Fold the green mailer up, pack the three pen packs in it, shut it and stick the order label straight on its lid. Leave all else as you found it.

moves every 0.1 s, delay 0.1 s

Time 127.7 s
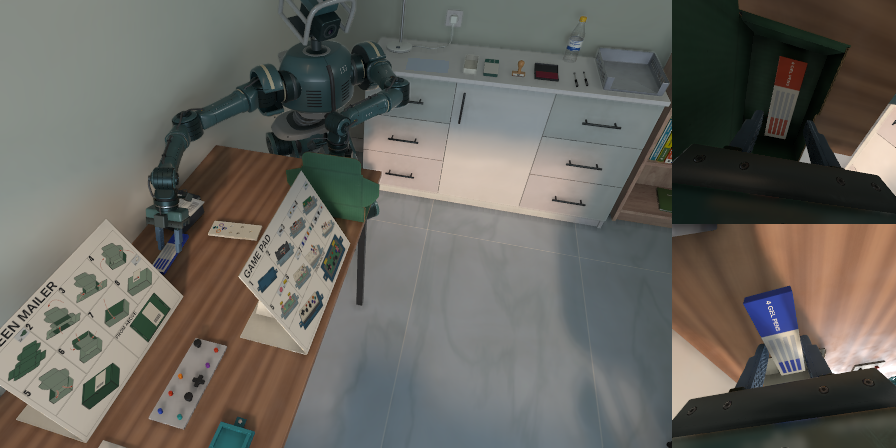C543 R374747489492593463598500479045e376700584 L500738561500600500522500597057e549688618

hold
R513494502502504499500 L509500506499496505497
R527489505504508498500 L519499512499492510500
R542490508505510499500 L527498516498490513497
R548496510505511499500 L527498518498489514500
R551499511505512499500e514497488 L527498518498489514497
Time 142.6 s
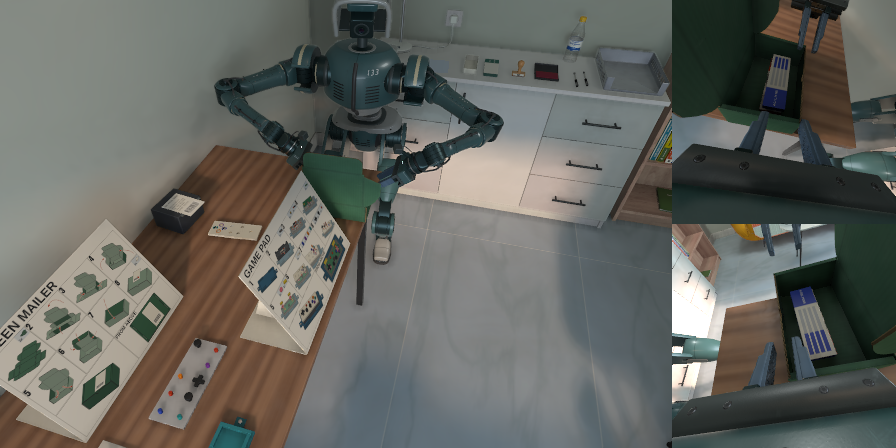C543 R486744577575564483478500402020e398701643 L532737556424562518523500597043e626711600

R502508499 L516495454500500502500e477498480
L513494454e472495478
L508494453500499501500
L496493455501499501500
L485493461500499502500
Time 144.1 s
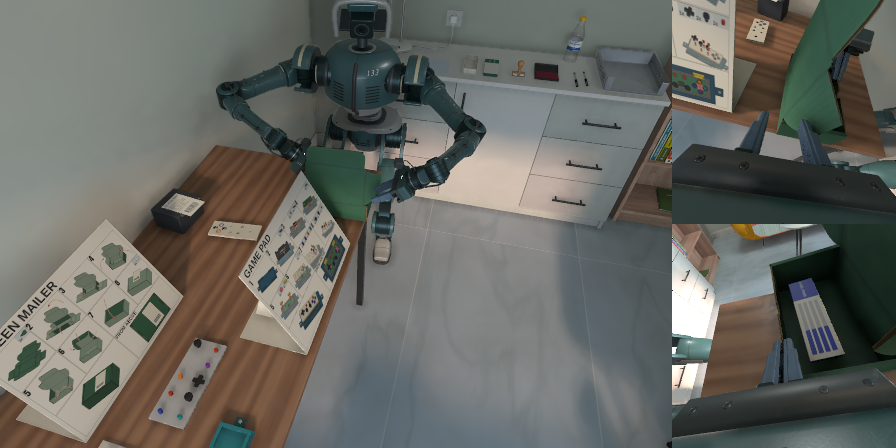C543 R487749576575564483478500403002e399704642 L527731535420558517522501598042e609711589

L480501507
L482501504500500501488
L483502501
L484502499500500500487
L487502498
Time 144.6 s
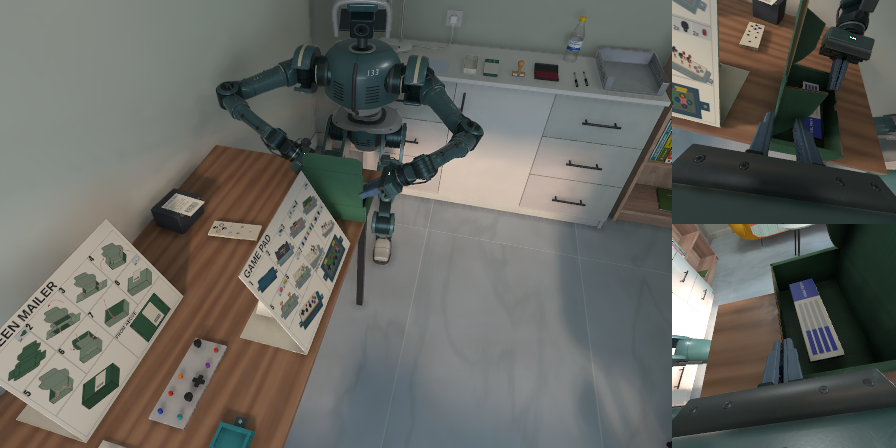C543 R487749576575564482477500403002e399703642 L517732538420557518522500598028e606712588

L489502498500500500480
L491502498
L493502499
hold
L494502500501500500500
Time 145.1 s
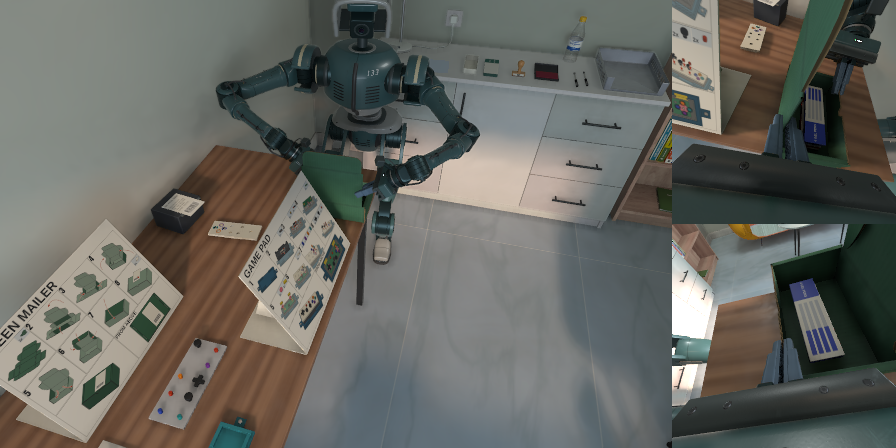C543 R487749576574564482476500403002e398703643 L514732537420558518522501598005e603712586

hold
hold
L496502502501499500513
L497502503501499500527
L501501502
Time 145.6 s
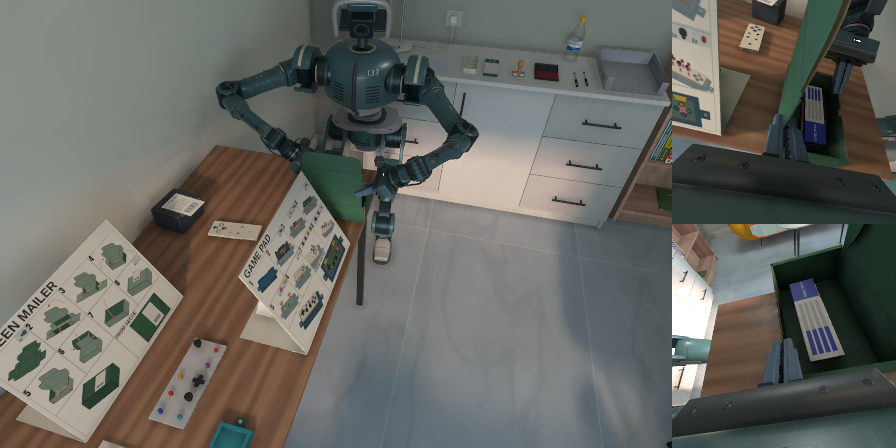C543 R487749576574564482476500403002e398703643 L514732537421558519523500597009e602712586

L506499501500499500524
L510499501e509498504
L515499501e512496505
L521499499
L524495497499500500500
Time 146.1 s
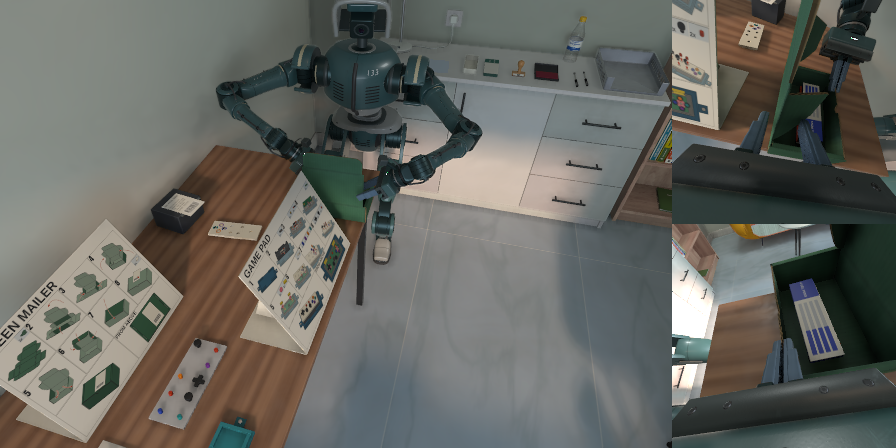C543 R487749576575564482477499403002e399703642 L517732538420558518522500597042e606711587

L518477496494500498500
L509457496488500495500
L502450496484499493500
L496454496483498493500e502473499
L487467497482498494500e499477498
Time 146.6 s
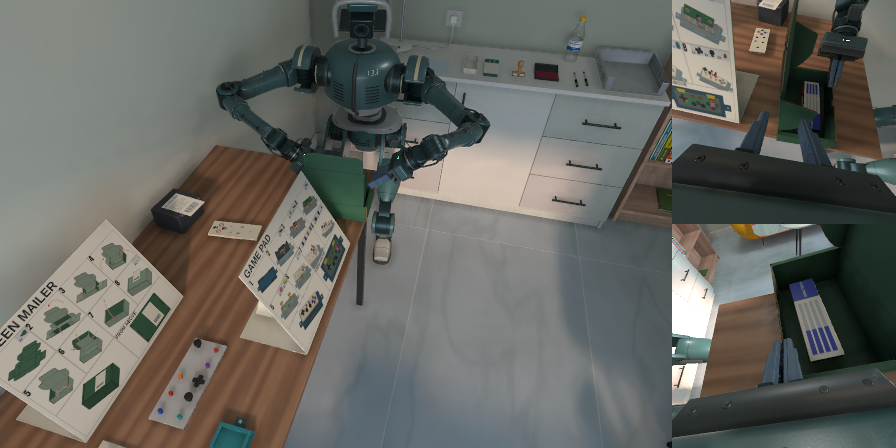C543 R487749576575564483478499403002e399703642 L525717536424564508522514597042e611704589

L478481498482498494500e496485497
L472494499482497494500e493490496
L470501499482496494485
L471506501482495494500
L474509503482495494475
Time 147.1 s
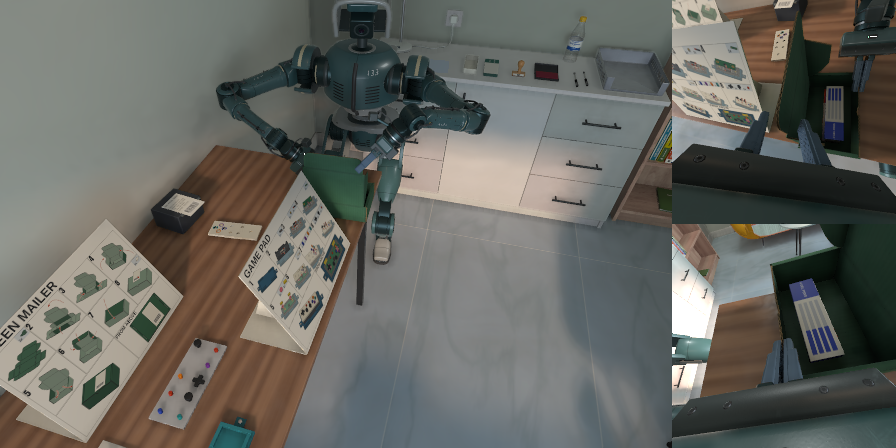C543 R487749576575564483478500403002e399704642 L514707536431570481520543588038e608696587

L481509504483495495500
L485510505483495495500
L489508503483494496497
L491506501484494496500
L493504499489493494500
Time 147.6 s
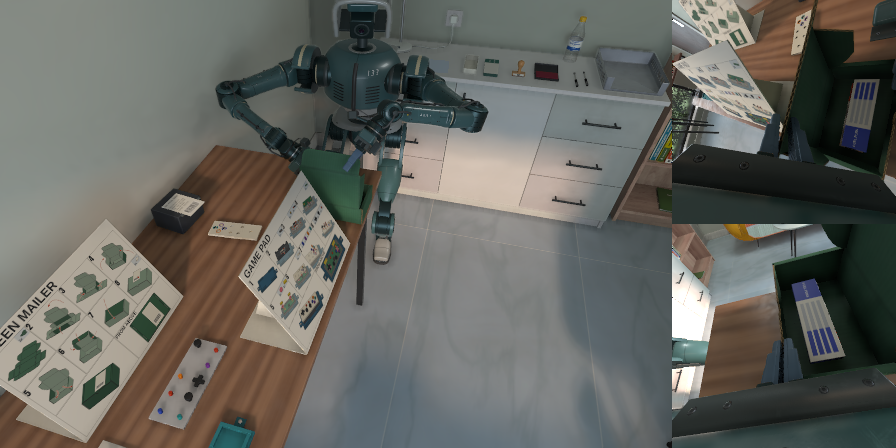C543 R486749576574564480474499403003e398703643 L505710538441564451516568571013e607694586

L495501499496492493527
L499492501504491491500
L503480503509490488540
L502468507511490487536
L499464510512491489500e468463498
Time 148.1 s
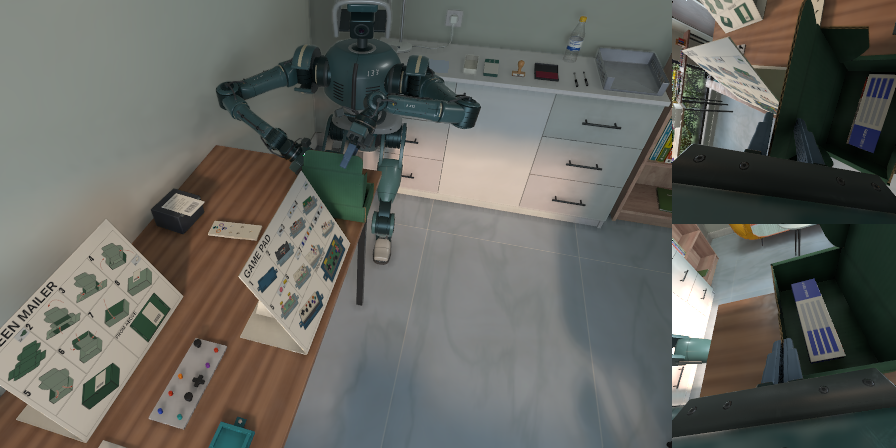C543 R487749576575564482477499403002e399704642 L504706538460570442516568571035e598687584

L498472507511490494500
L497483502509488498500
L496490499509486501500
L496490498509484502500
L497492495509484501500
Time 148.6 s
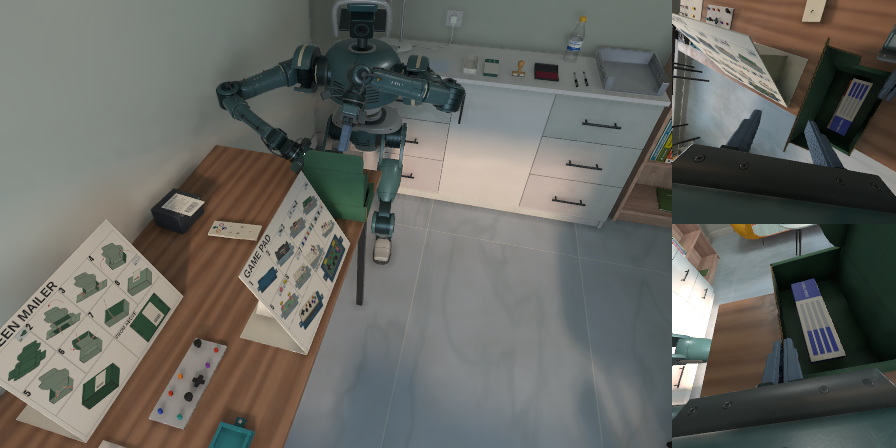C543 R487749576575564483478499403002e399703642 L503694541478584451506552585062e584674583

L497496493510484501500
L498500490510484502500
L499502488509484502500
L500503488508486501500
L500503491506489500500
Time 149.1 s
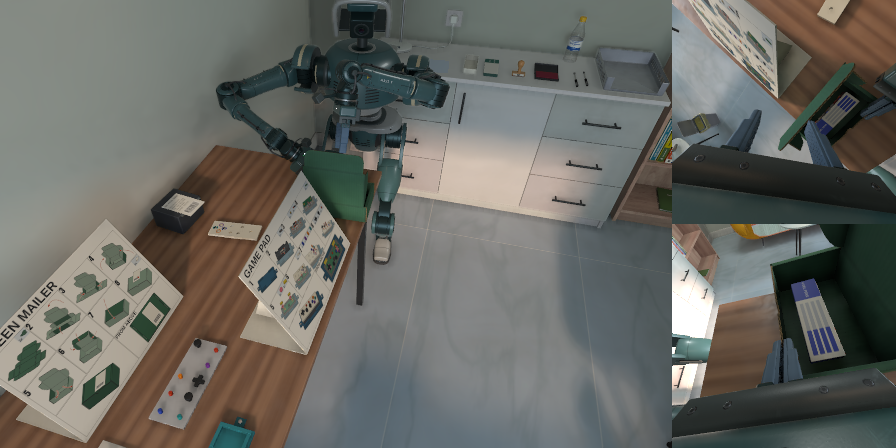C543 R487749576575564483478499403002e399703642 L501692537489592462478535591062e571671584

L500502495
hold
L500500500500500501500
L500500500
L500500500500500500500
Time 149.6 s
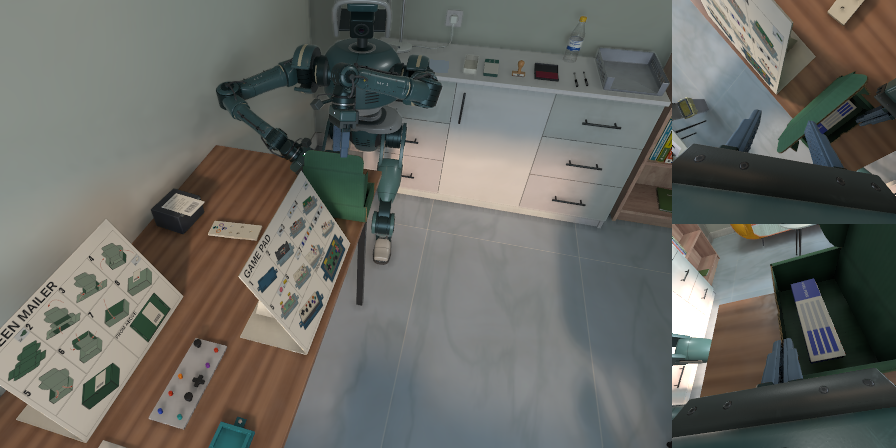C543 R487749576575564483478500403002e399703642 L501693535492594467469530590062e567671584

hold
hold
L501506502
L502512506500499500500
L502515507
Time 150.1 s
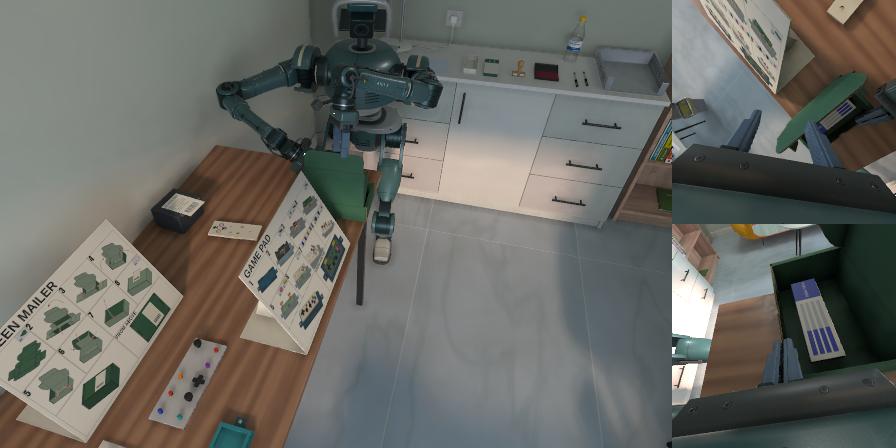C543 R487749576575564483478500403002e399703642 L501694536493594467469530590062e568671584

L502514508500500500500e510504498
L501514510501504498500
L500517511502508496500
L499520512505512495500
L498521512507514494500
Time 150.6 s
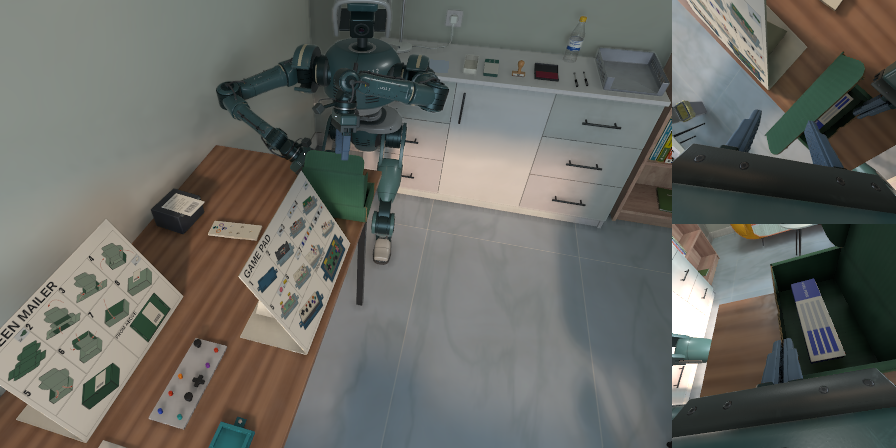C543 R487749576575564482478499403002e399703642 L502700542493595469477529593062e572674583

L496521510509515493500
L496519508510516493500
L495518506510516495500
L495518505510515496500
L495517505510514497500
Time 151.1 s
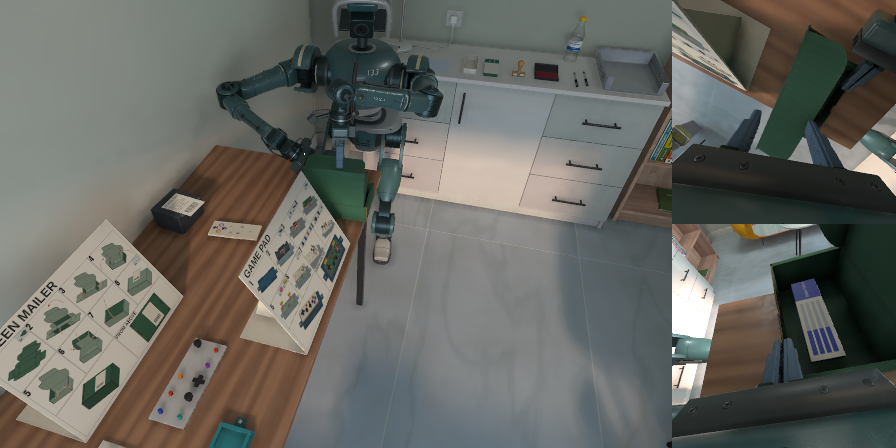C543 R487749576575564482478499403002e399703642 L501709547497599487506513599062e569678582

L496518505510513497490
L498521507510508498500
L500524509509503498485
L501525509507500499500
L501526509505500499500e506513498
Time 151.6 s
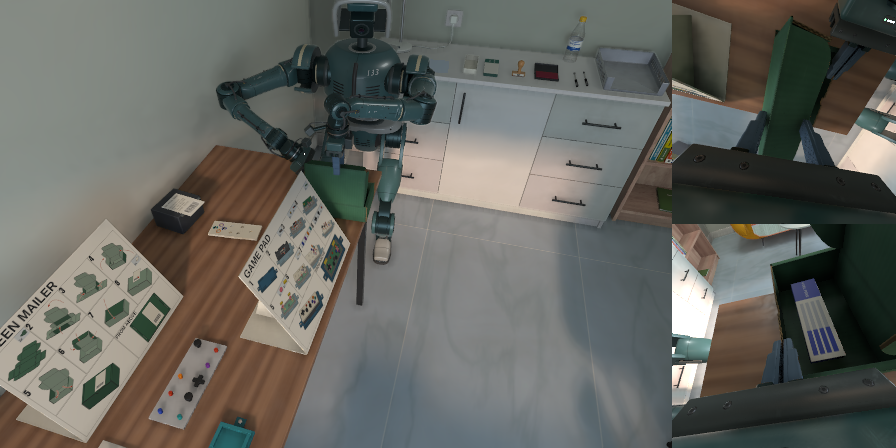C543 R487749576575564482478499403002e399703642 L500718551501600504522496598047e564683581

L502523510497500501500e516510497
R500502500500499500518 L502520512488500502500e527508498
L502517512483500503500e529506499
L502513510483500503500e524503500
R500499499500500500500 L501508506489500502500
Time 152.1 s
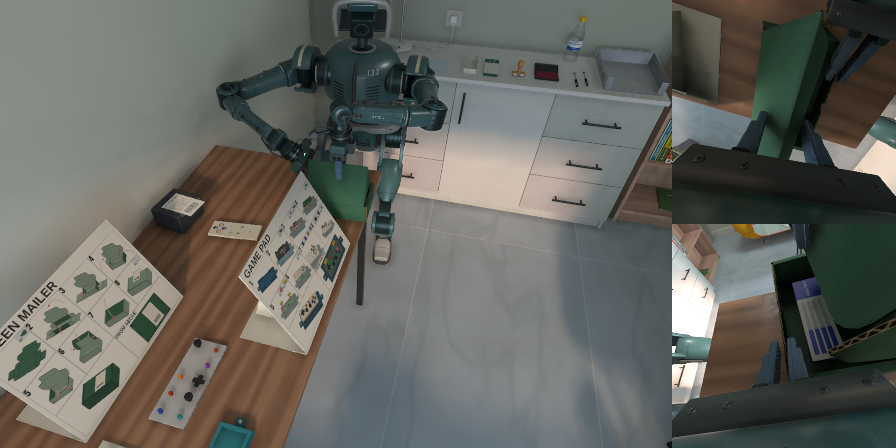C543 R487750576575564483478500402016e399704642 L501728557498599489521511597047e573688580

L500504502497500501497
L500502500500500500508
hold
hold
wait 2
R495486502500501505500 L500504501497500501500
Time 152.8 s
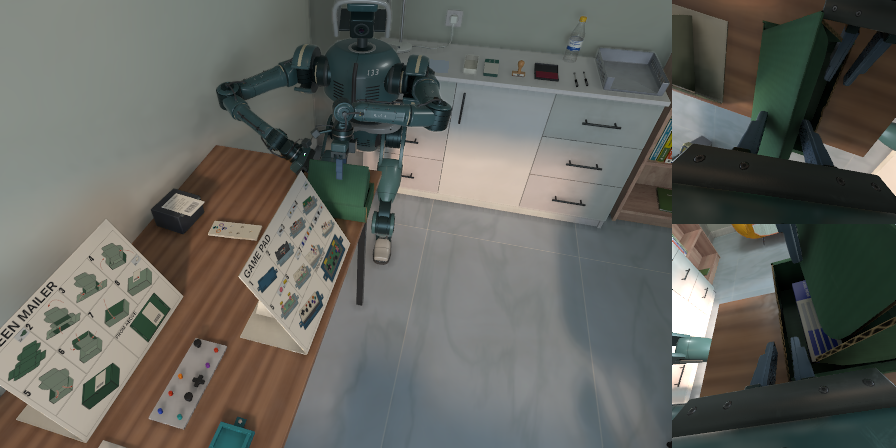C543 R487750576575564483478500402020e399704642 L502729558496598483521518596045e577688580

R487474505499502510500 L501507504493500501500
R471476509498503513500e488469518 L501509506489500502500
R457485511498503515508e486476524 L501511506487501503500
R452487499498503516500e490482519 L501512506485501503500
R455485483498503516500e498483506 L501514506484500502500
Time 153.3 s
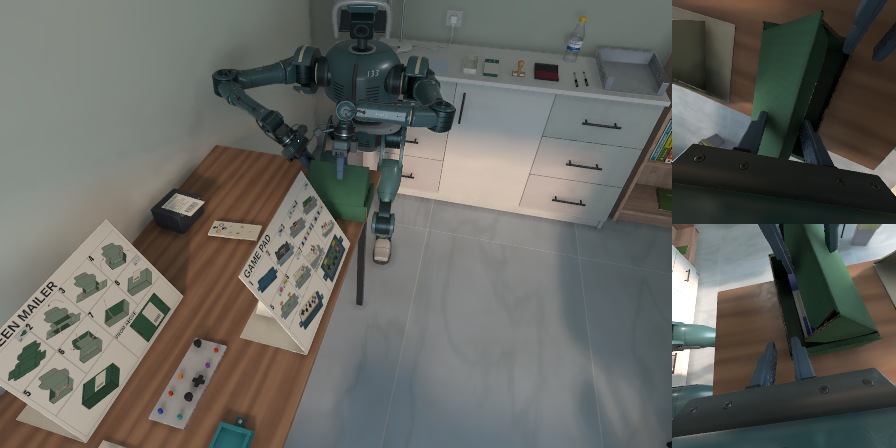C543 R476740580561576479475494403026e395693649 L502732560493594468520533592045e581689580

R458485472498503515500e504482497 L502516506484500503500
R461484466498503515500 L501516505484500503500
R462484464498503515500 L501516505487501502500
R463484465497503514500 L501515504492501501503
R466488470496506513500 L501510505503500499500
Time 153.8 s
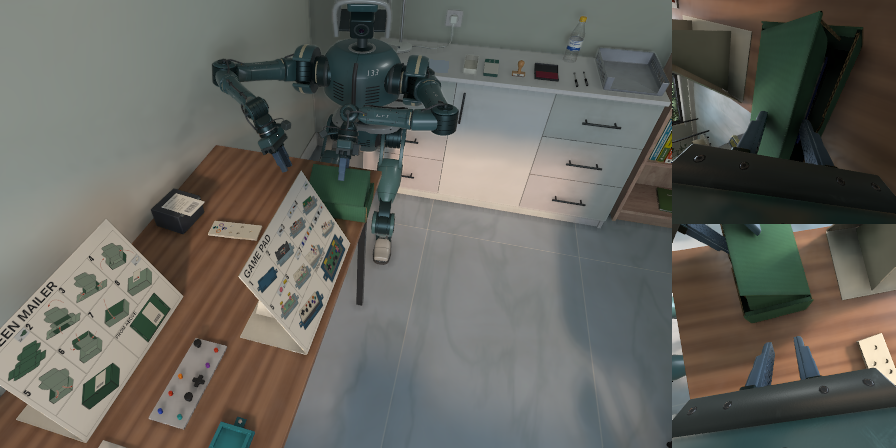C543 R453731567536589474472484405028e397684647 L503739563487580442517560578046e583692580

R471493475495509512500 L501504506514500497508
R476497480494512511500 L501500506519500497500
R480498485492513510500e502489501 L501499505519500497510
R482500487492514510500 L502501506519500496500
R482501487492514509500 L501501507518500496505
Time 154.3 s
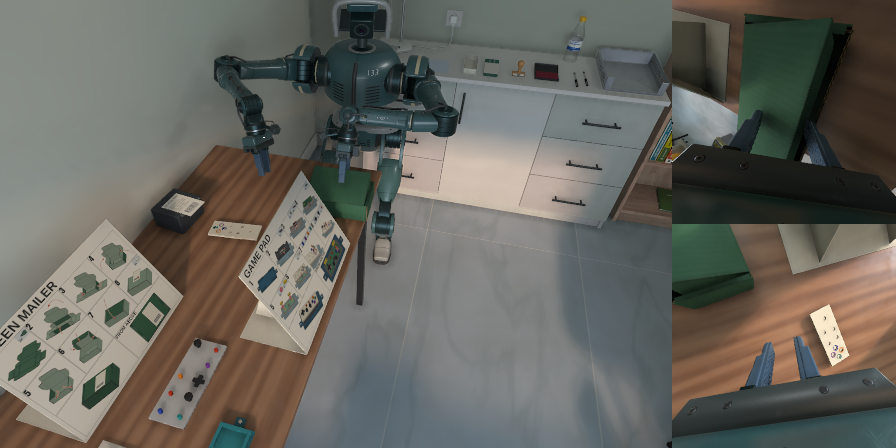C543 R437727555511592462462468413028e400679644 L503741566491591459519542589063e583693580

R482501487492515509500 L501505507514500497500
R481500487492515509500 L501512507510500498500
R482501487492514509500 L501516505e501504500
R481502487492514509500 L501516503e501504500
R481501487492514509500 L501519502
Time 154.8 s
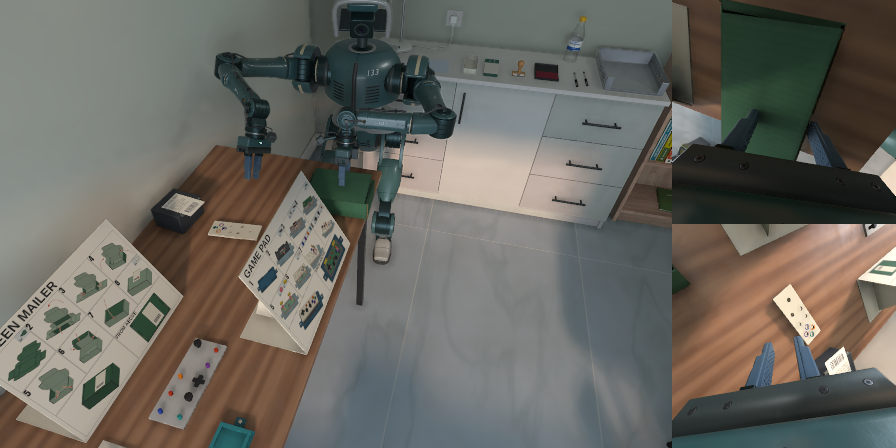C543 R427727549483585450448449432028e402676642 L504743569495598479521522595068e581694580

R481501486492514509500 L501522501
R481503486492514509500
R480503485492515510500e512498487
R481502485493514509500
R482501486493514509500
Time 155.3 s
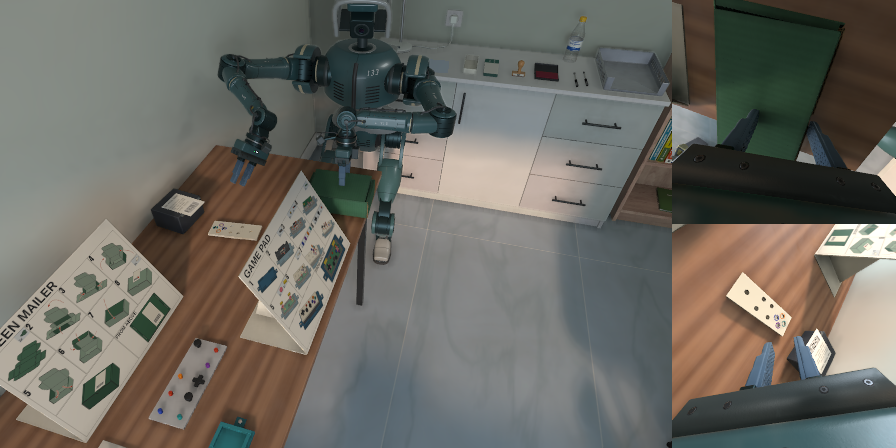C543 R416728542455571446444431455028e407676636 L504744569496598481521520596068e581694580

R481503486492514509500
R481503485492514509500 L500521498
R480502485492515509500
R481502485492515509500
R481503486493514509500
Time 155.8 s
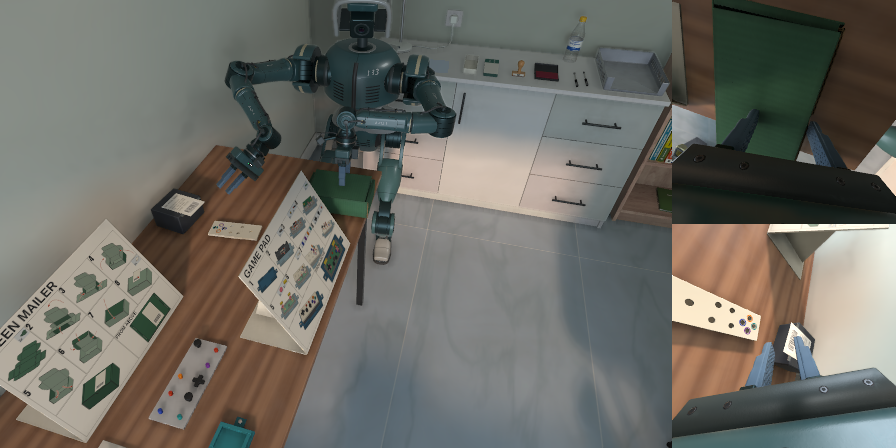C543 R406728536430554453448417481028e415679627 L504744570496598481521519596068e581694580

R481503486493514509500
R481502485492514509500
R482503485493513509500
R484503488494511507500
R488503490495509506500
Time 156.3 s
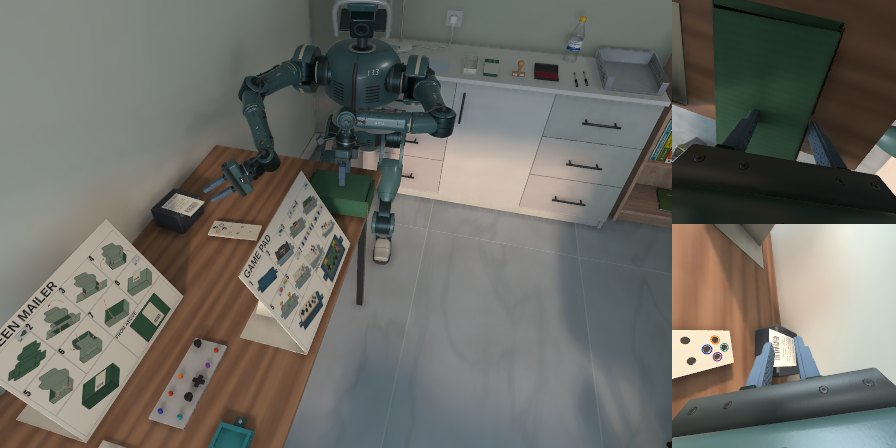C543 R395728529412534468462408505028e428688616 L504744570496598481521519596068e581694580

R493502494498505503500
hold
R499501498500500500500
R500502498
hold
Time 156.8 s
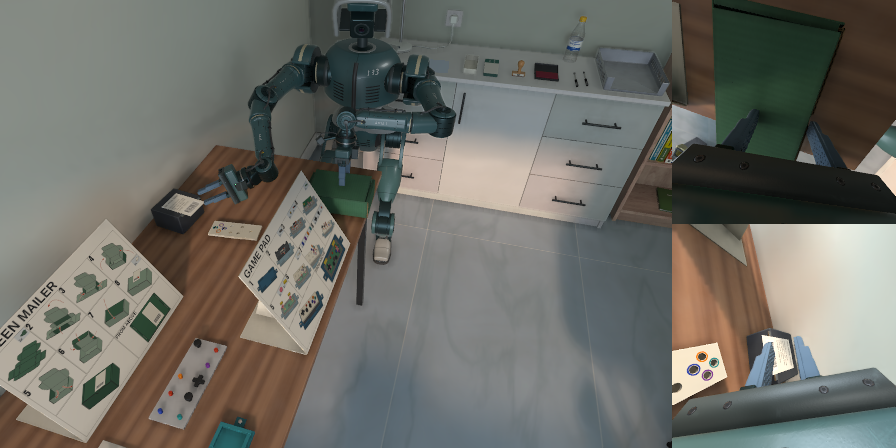C543 R392728527407528475468406513028e435694613 L504744570496598481521519596068e581694580

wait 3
R499503498
R499504497
hold
R500503497
hold
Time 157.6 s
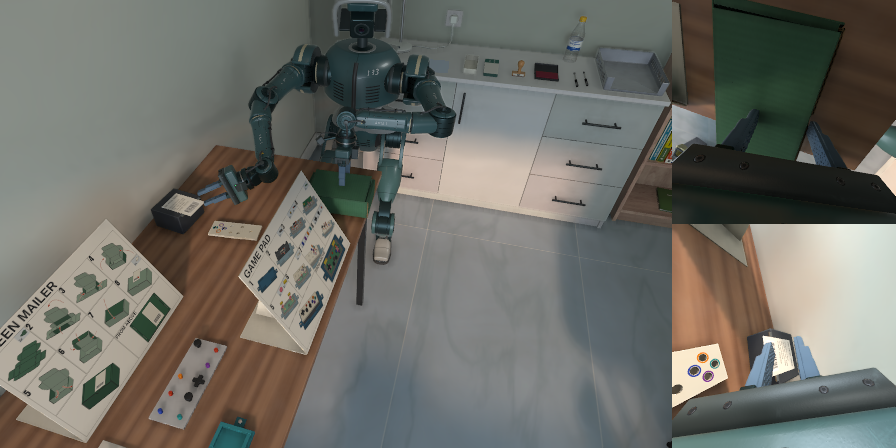C543 R392728527407528474468406513028e435694612 L504744570496598481521519596068e581694580

R500502498
L500519498
L500511499500499500500
L500503500503499500500
L500500500508499499500
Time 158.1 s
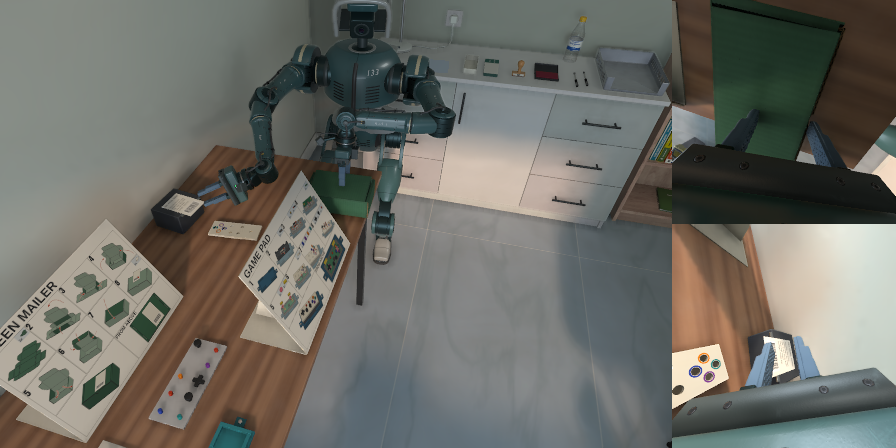C543 R392729526407528474468406512028e435694612 L504744570497599484521517596068e581694580

L500498501511499499511
L500498503510499499500
L500500504507500499500
L501501503
hold
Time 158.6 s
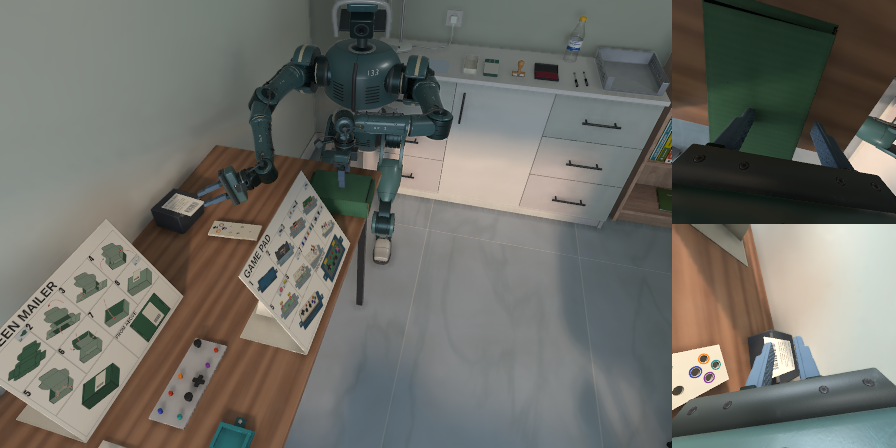C543 R392729526407528475468406512028e435694612 L504743571500600500520500598079e579696579

hold
hold
hold
L500504500
L500507500
L500508500
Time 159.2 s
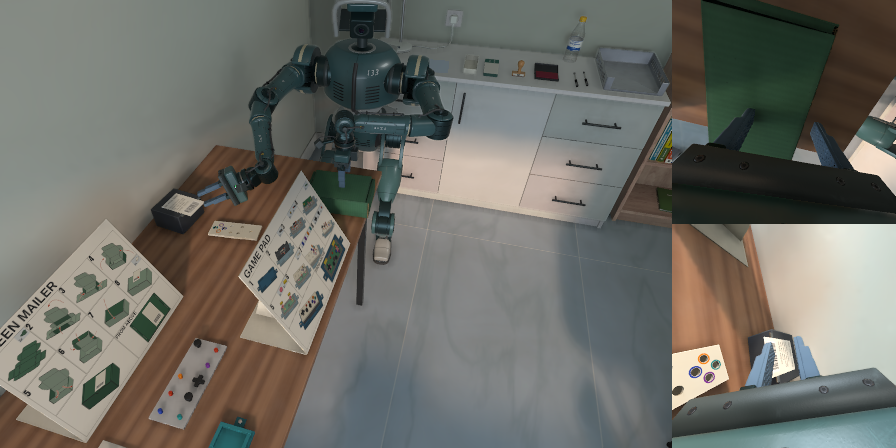C543 R392729526407528475468406512028e435694612 L504744571500600500521500598079e579696579

L500507500
hold
hold
hold
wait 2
R497514503 L500498500502494500500
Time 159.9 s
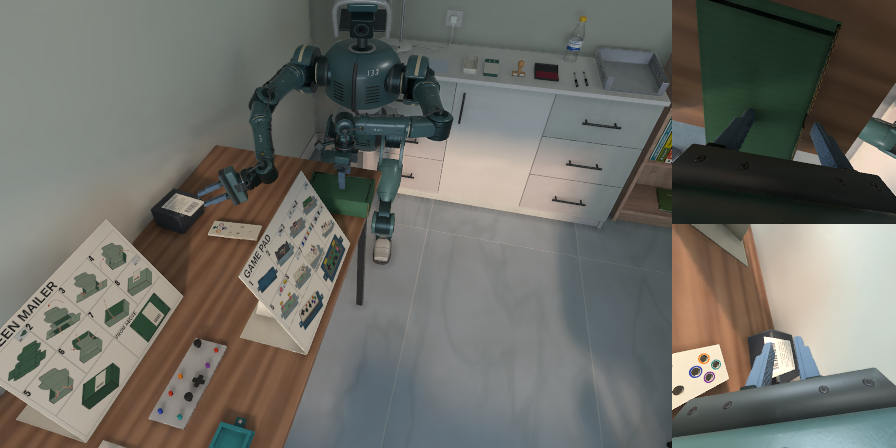C543 R392729526407528474468406512028e435694612 L504745571500600499521501598079e579697579

R494527506500501500496 L500493500504487501500
R490531507 L500489499504483502500
R486525507 L500486499504482503500
R480515508 L500486499504482503500
R477507508500500500492 L501488497504482503460
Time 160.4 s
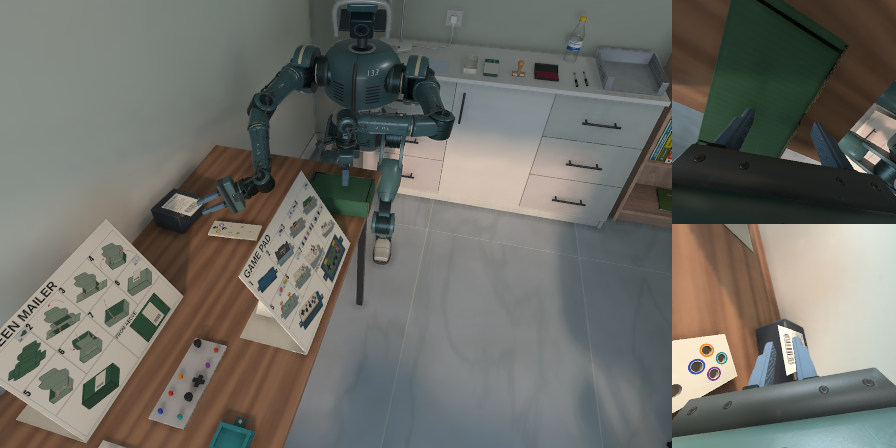C543 R387741530407528475468406513024e433700613 L505740571496600505495495600079e580696579

R484501505 L502490496503482503460
R495500502500500500483 L502491494503482502460e506495501
R500500500 L503492492504482502460e506495501
L504494491504483502460
L503497494502489502460
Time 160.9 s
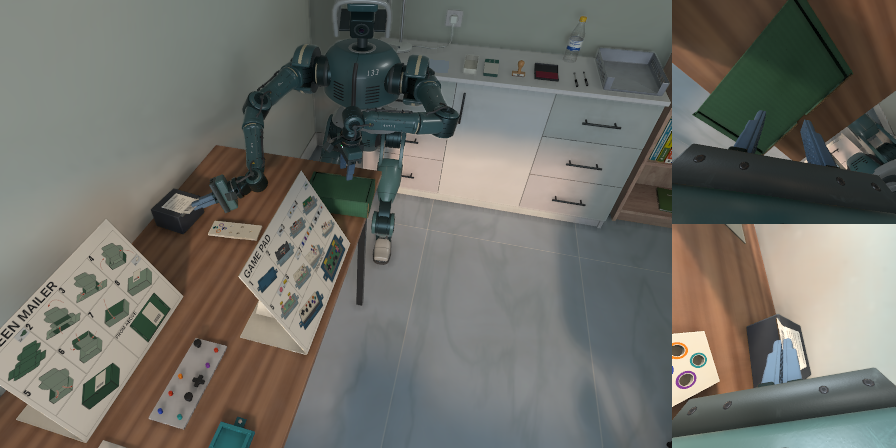C543 R381740532407527476469406513000e428700615 L506735568489599509462487592046e583694580

L501500497500497501460
L500501499500500500500
L499501500
hold
hold
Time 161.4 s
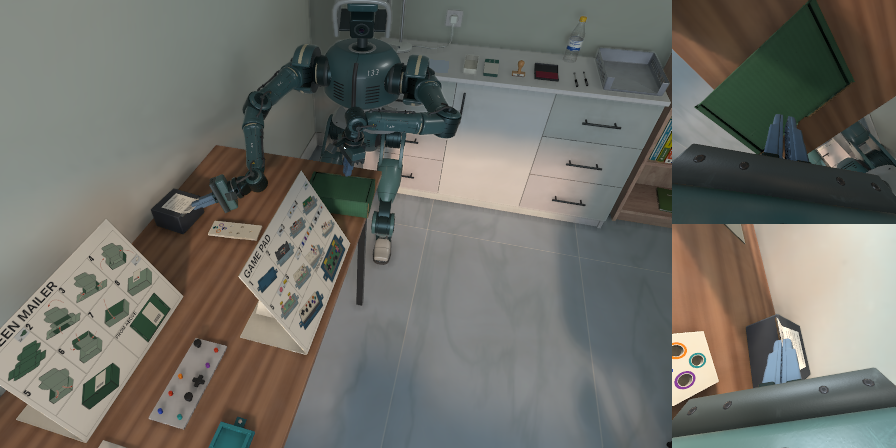C543 R381740532407527476470406513000e428700615 L506735567487599510457486589001e585695580

hold
R504501498 L502498494501493501500
R508495497 L504497489503485502500
R516485494 L506496487504482503500
R524477492 L506496487504482503500
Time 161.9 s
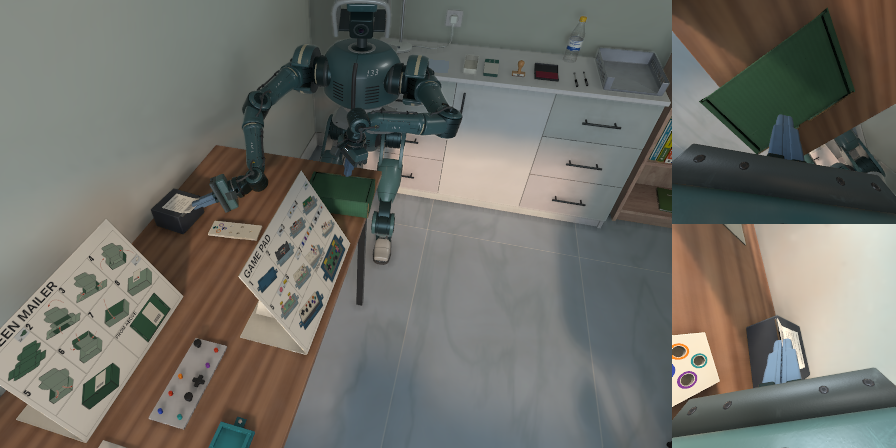C543 R383739531407527475469406513000e429699615 L507734564484598511445482582000e586695580

R526474492e515485495 L506496487503482502500
R530475493500499499500 L505497488503482502500
R532480500500493498500 L506497488503482503500
R533487508501488496500 L505497489503483503500
R532491515500485495500e470472519 L504496489504483502500
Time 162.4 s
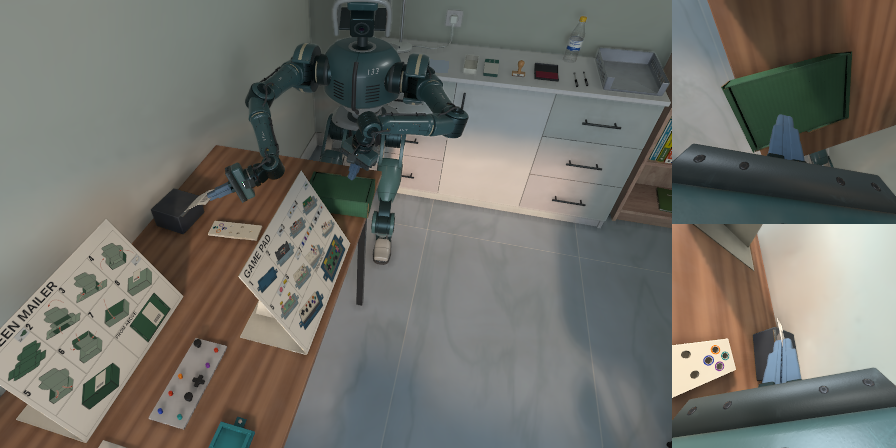C543 R399727528410530469466407510000e432691614 L510732557476596510422474557000e590695581

R535494518500482495500e471474521 L505496488504482502500e506499502
R536496520501481495500 L506496487503482503500
R536495521501482494500 L506495488503483503500
R536495521501482494500 L505497489503484502500
R536496520500481494500 L504498491502487501500
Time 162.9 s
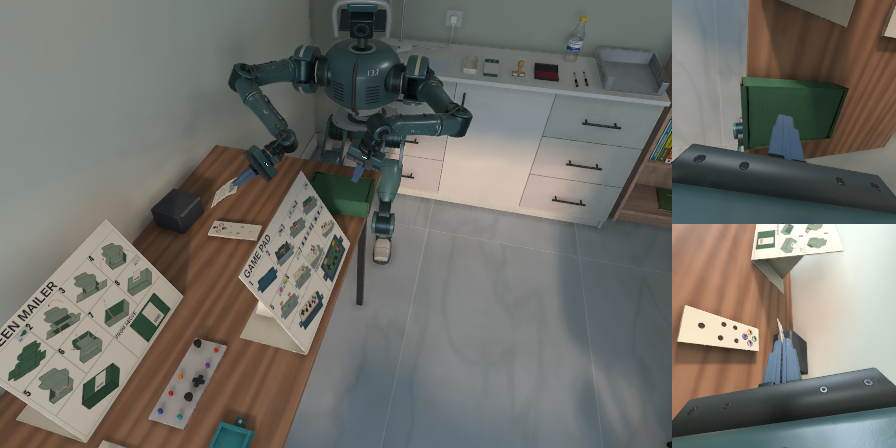C543 R419724537428539442455411496000e418679625 L513729551468595508410467528000e594695582

R536496520500481494500e482489519 L502499495501493501500
R536496520501481494500
R536496520501482494500 L500500500
R536497519501482494500 L500500500500500500500
R536498519500481496500
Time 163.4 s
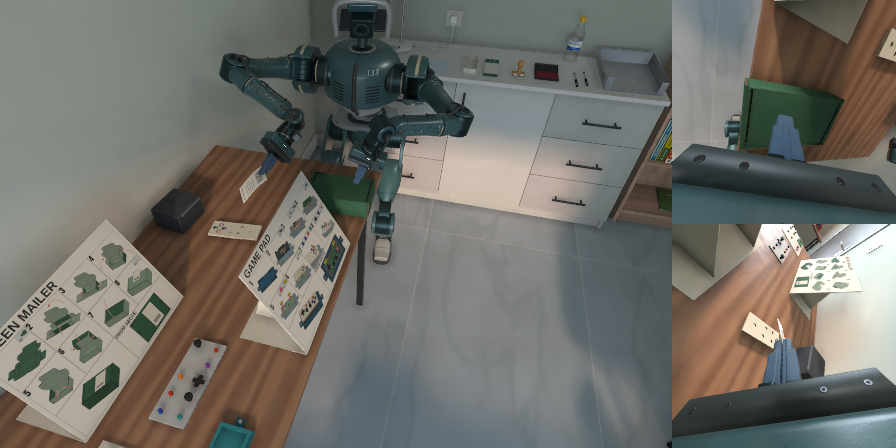C543 R439721547457545422450416479000e409674634 L514729549467594507408466519000e595695582

R537500519498481499500e492499509
R537503518497481501500e496500505
R537505518496482502500e497503502
R537506518495482503500e497505500
R537505518495482503500e499506498
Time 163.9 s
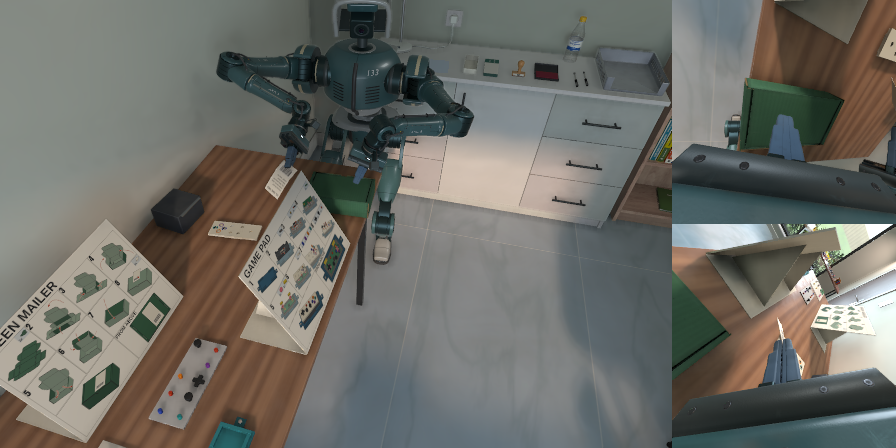C543 R460722557486541410460414467000e405674639 L514729549467594507408466519000e595695582

R537505518496482503500e500506497
R537505518495481503500e502506496
R537505518495481503500
R538505519495481503500
R538506519496481503500
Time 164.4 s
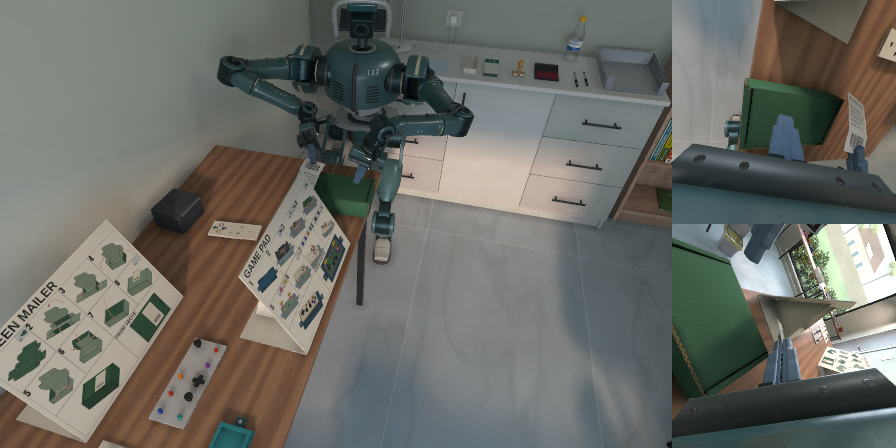C543 R480725566515533407478409464000e406677637 L514729549467594507408466519000e595695582

R537506518496482503500
R532504516496484502500e505504493
R526503512496487502500e506502493
R515502507498492501500
R506501503
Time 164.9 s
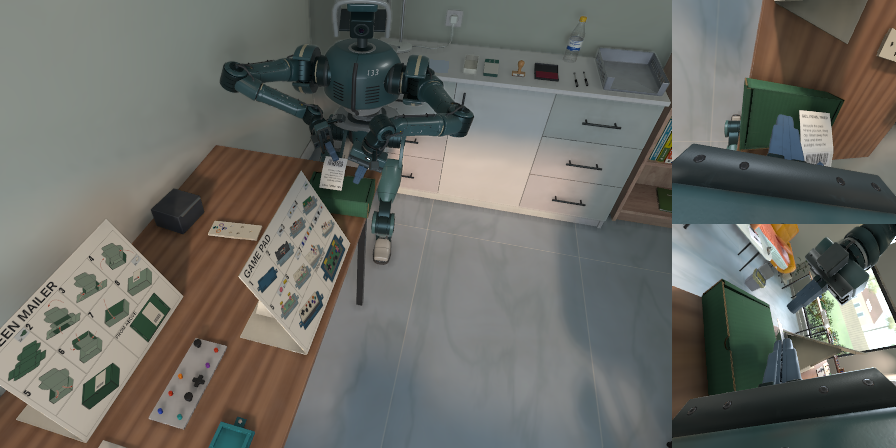C543 R497727573540528413493406466000e408680632 L514729549467594507408466519000e595695582

hold
R500500500500500500500
hold
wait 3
R500499501
R500498501
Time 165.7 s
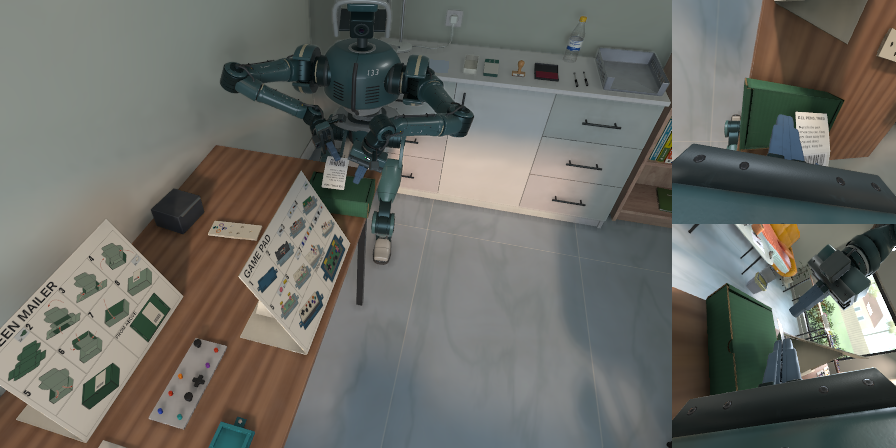C543 R498728574541528413493406466000e409681632 L514729549467594507408466519000e595695582

hold
hold
R500502500 L499501500
R499511498 L493504502
R498520495 L487508503
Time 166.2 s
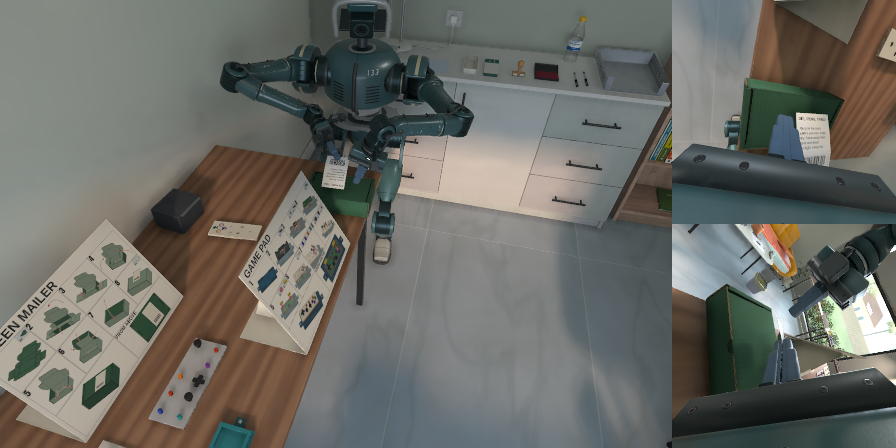C543 R498727574541528413493406466000e408681632 L513729549467594507408466519000e595695582

R498523495 L482510504
R499520498 L481511505
R500517499 L480511506
R500515500e501509497 L481511505
R500512501e502505497 L484510504
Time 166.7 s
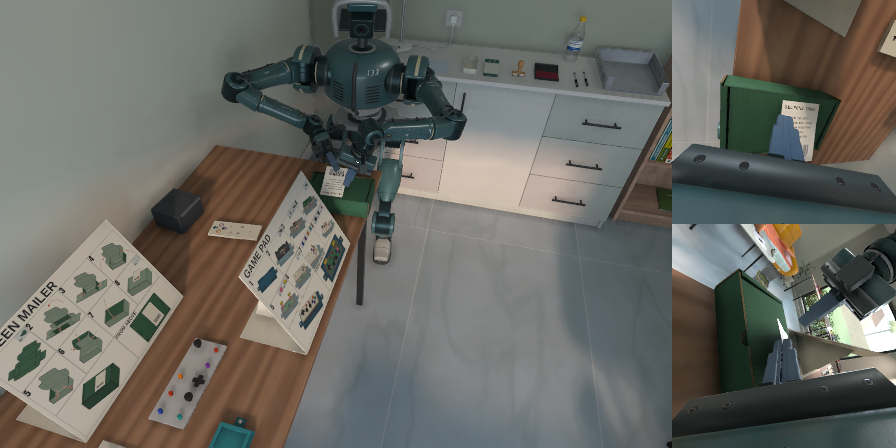C543 R497738572541528413493406466000e408690630 L505734551467594507408466519000e589697581

R501508501e500504498 L488507504
L493504502
R500501500
hold
hold
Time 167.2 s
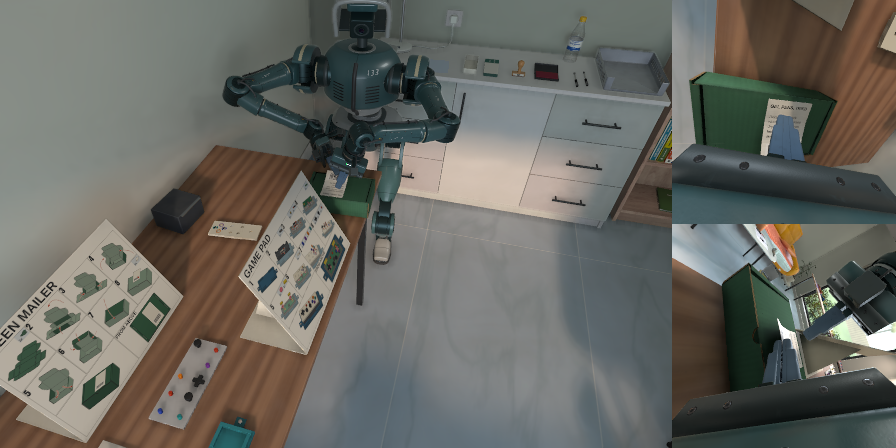C543 R497742573541528413493406466000e409692629 L499737553467594507408466519000e585699580

hold
L491506500500499500500
L483513499
L487516499
L495513499e497503500
L500510499
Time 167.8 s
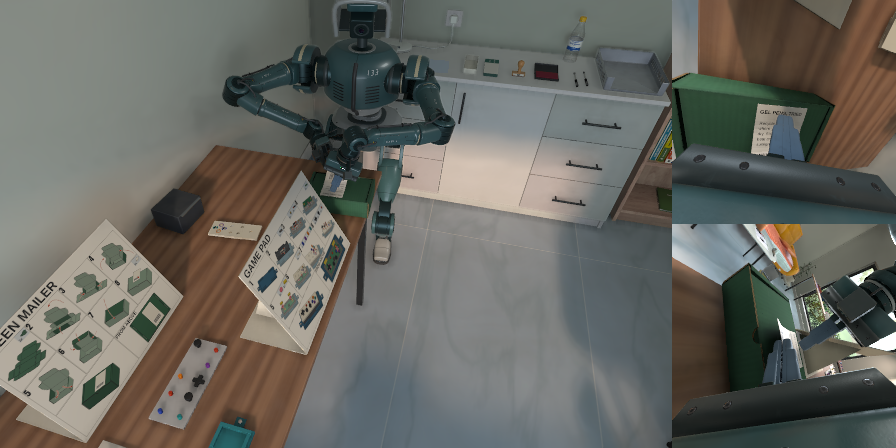C543 R497742573541528413493406466000e409692629 L494742553467594507408466518000e581701580

L500507500
R500500500500499500500
R499499500500499500513 L500505500
R500498500
R500497501
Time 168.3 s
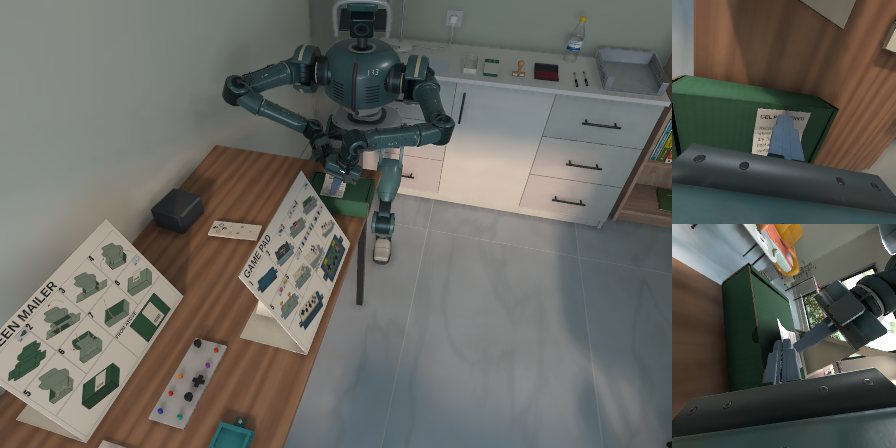C543 R497741572541528413494406466003e409692630 L494744553466594506408466518000e581701580

R501497503
R501496506
R502496514504499499500
R501496516508501499500
R496494510509504501500
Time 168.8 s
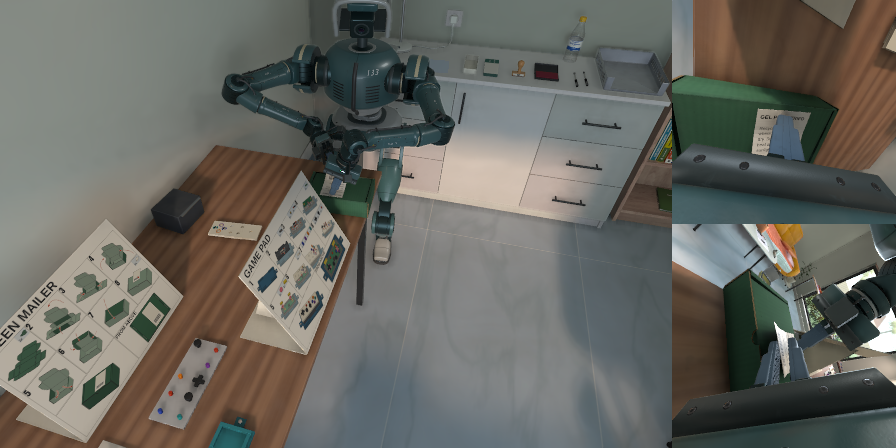C543 R498739575542530414493407465013e408690631 L494744553466594506408466518000e581701580

R490492503509508504500 L501504500
R486491500510511505500e509468500 L501499503
R484490499511512506500 L502493509
R483490499511512506500 L504493520
R480491497511512506537 L505498526
